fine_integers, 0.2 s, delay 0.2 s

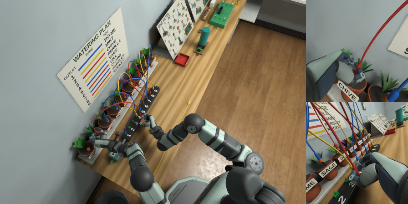R 637 -73 74, 84 46 -29, 48 -88 0, 1, tips 16 28 91, 17 47 92, 6 38 52, -9 37 47. L 728 168 145, 92 -28 -28, -32 -94 -11, 1, tips 16 -28 90, 16 -47 91, 5 -38 52, -8 -36 47. Base. Camera 246 203 1151, 34 -34 -88, -71 -70 -1
63711,-7338,7412,-22426,-5731,-16548,147,1620,2839,9051,1737,4725,9180,551,3767,5213,-877,3674,4661,72761,16813,14519,23798,-4872,18133,127,1623,-2832,9036,1557,-4684,9125,522,-3753,5221,-832,-3579,4706,0,0,0

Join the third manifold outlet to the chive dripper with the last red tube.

63738,-7328,7409,-22429,-5730,-16543,0,1738,3546,8749,1744,4013,8753,548,3771,5251,-876,3682,4664,72738,16666,13175,24343,-5518,18035,0,1819,-4930,7787,2057,-2687,7576,520,-3756,5214,-831,-3587,4708,-3,-21,-3
